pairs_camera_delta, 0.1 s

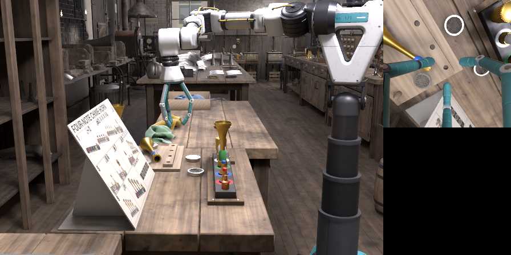R -61 -19 1516, 6 97 24, 46 19 -87, 49, tips 0 -31 200, 26 15 199, -27 16 199. Base. Camera 471, -1 -98 -22

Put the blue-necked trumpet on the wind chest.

position x=-30 y=+18 z=+28 rotation rx=+0.0 ry=-30.8 rz=-6.8 grip=+1 thumb thumb_x=+0 thumb_y=+0 thumb_z=+0 index index_x=+0 index_y=+0 index_z=+0 middle middle_x=+0 middle_y=+0 middle_z=+0 | base forward=+0 left=+0 turn_left=+0.0
